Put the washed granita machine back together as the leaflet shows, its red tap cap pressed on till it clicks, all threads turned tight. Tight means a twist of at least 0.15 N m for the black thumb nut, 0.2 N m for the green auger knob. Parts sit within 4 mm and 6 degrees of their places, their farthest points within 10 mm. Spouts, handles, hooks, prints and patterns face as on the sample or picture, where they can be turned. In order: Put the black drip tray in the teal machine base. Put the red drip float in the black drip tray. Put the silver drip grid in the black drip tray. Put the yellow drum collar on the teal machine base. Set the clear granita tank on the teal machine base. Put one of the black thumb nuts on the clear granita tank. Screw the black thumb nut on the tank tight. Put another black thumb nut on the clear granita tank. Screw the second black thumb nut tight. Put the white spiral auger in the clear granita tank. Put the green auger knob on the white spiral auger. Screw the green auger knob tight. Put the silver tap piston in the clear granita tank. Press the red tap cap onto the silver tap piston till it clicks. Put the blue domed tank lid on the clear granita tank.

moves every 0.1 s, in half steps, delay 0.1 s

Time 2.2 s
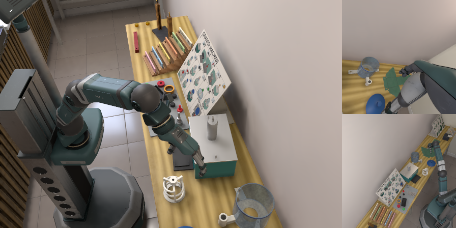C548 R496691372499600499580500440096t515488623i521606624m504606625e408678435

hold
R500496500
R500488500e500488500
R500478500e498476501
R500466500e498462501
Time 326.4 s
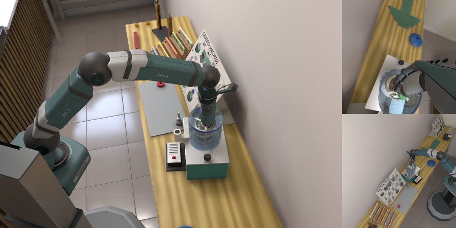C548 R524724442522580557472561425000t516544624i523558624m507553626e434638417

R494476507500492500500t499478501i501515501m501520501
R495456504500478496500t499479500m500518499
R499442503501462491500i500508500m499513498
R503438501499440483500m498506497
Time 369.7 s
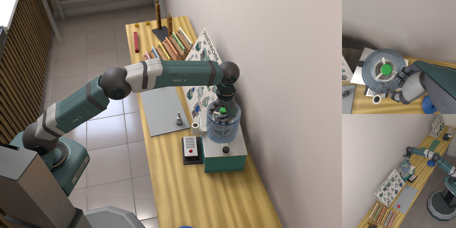C548 R528722444444580521575560472023t515528625i524567625m506564625e447654419

R498498525499382494500i500499500m500501500
R490496528499382492500
R488502538496382495500
R487508531496382500500i503508502
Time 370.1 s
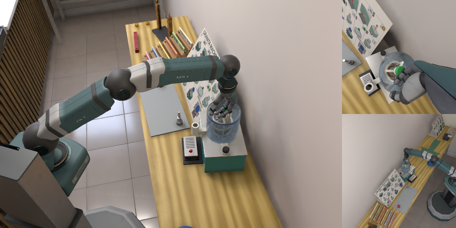C548 R528721446450583474574556537018t515528625i522559624m505561624e449659423

R482512534494380507500i502507502m501508503
R478514529493378509500i500502501m501513505
R479514511495380509500i499500500m502515506
R480504498497384503500m501507502
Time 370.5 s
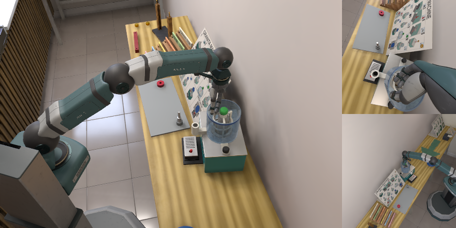C548 R525723451486580442521560577023t515528625i524567626m506564625e447658428

R475498491500384500500m500502500
R475500491498386501500t500507500i501495500m500493499
R477506488499390503500t500506500
R476510484497404503500i502497500m500495500
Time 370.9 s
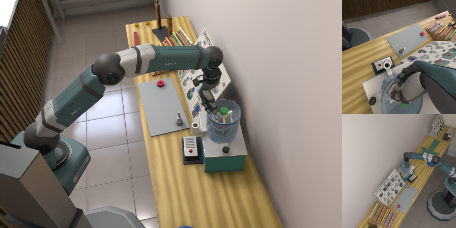C548 R524722450533580449459561568017t515530625i522562625m506561625e440648428

R477508486497442503500t500505500i502497501m500498502
R481508491498488505500t500505500i502499501m501499502
R501508502499534503500t500505500i501499501m501500503
R513508510499570503500t500505500i501497501m501498502
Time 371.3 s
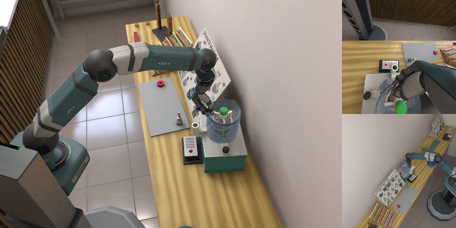C548 R521723449546580461440561552002t515536625i523554625m506552624e436643427

R520508511501596502500t500506500i501497501
R523506508500610500500i500498501m500500501
R526502504500618500500t500506499i500501500m499498499
R526502500500620500500i500501500
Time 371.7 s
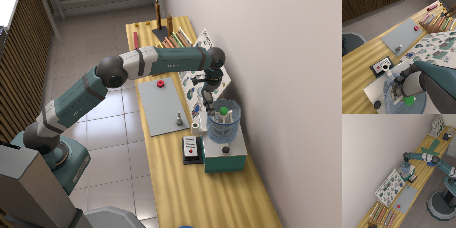C548 R524724450511580441486560579000t515540625i524550625m507551626e442651429

R524502494503618497500m500498499
R519500490504616494500i500498500m500498499
R517498484504616494500
R519500479505618496500
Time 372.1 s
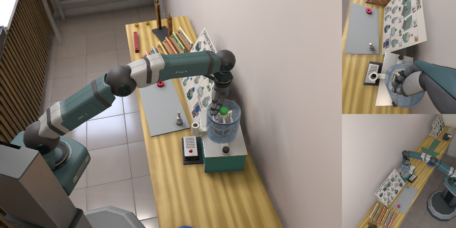C548 R525723450461581457556558559000t515541625i524551626m507549625e448660427

R524506470503618501500t500503499i499499500m499500500
R520512470502618506500m500503501
R507510475501618508500i500500499
R496500480500616504500i500499499
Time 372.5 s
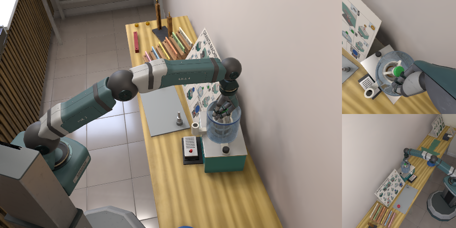C548 R529724446442581495581558507000t515541625i523551626m506550626e449660423

R491498478501616502500t500504499m500499499
R490500481500616500500t500505499
R486500482500616500500i499498500
R480500484500614500500t500504498i499498499
